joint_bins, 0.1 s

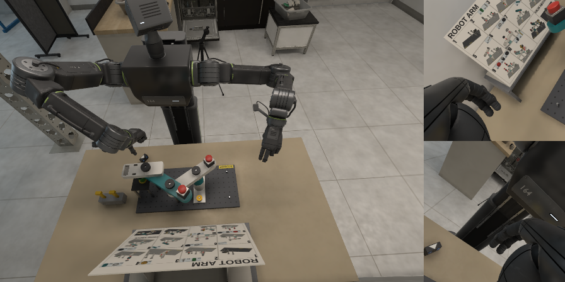R joints 127 21 -128 105 155 -81 -123, 357 -77 263, 0 -1 -100, -100 6 0, 58, tips 12 4 105, 20 74 106, 6 74 106, -8 34 56, -18 33 50. L joints 130 104 -110 120 90 -74 3, 402 419 286, 0 0 -100, -97 26 0, 43, tips 12 -11 104, 20 -67 106, 6 -68 105, -8 -34 56, -18 -34 49. Torso joints 749. Base. Camera 793 254 899, -58 -4 -81, -2 100 -3

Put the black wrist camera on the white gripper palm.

128 128 128 128 128 128 128 184 128 128 128 128 128 128 128 128 128 128 128 128 128 128 128 128 128 128 128 128 128 128 137 128 128 128 128 128 128 128 128 128 128 128 128 128 128 128 128 124 135 116
